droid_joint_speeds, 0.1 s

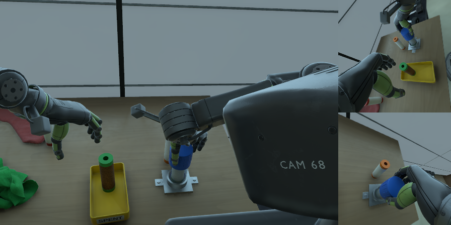R joints 102 1 -101 101 -109 101 -50, 433 42 131, 0 1 -100, 84 -53 -1, 53, tips 15 15 124, 23 82 125, 5 82 125, -12 76 121, -28 77 109. L joints 88 81 -73 115 109 -69 -22, 402 294 206, 0 0 -100, -57 82 0, 74, tips 15 -2 125, 21 -91 125, 4 -91 125, -12 -91 121, -28 -93 108. Torso joints 370. Base. Camera -54 178 671, 77 -15 -63, -13 -99 8

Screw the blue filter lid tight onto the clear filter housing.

[-0.23, -0.44, 0.16, -1.07, 0.70, 0.76, 1.30, 0.60, 0.000, 0.000, 0.000, 0.000, 0.000, 0.000, 0.000, 0.000, 0.000, 0.000, 0.000, 0.000, 0.000, 0.000, 0.000, 0.00, 0.00, 0.00, 0.01, 0.00, 0.00, 0.01, 0.23, 0.000, 0.000, 0.000, 0.000, 0.000, 0.000, 0.000, 0.000, 0.000, 0.000, 0.000, 0.000, 0.000, 0.000, 0.000, 0.000, 0.000, 0.000, 0.00]
